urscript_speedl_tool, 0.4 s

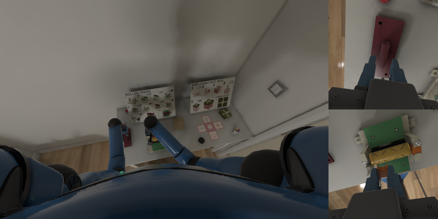R -73 770 259, 0 100 0, 100 0 9, 20. L -321 873 299, 0 100 0, 97 0 25, 30. Base. Camera 941, 0 85 53, 100 0 0

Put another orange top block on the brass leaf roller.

speedl(in_tool([-0.001, -0.095, 0.069, 0.01, -0.01, -0.24]), a=5) # right
rq_move(255) # right
speedl(in_tool([0.000, 0.000, 0.000, 0.00, 0.00, 0.00]), a=5) # left
rq_move(173) # left
set_base([0.000, 0.000, 0.000])
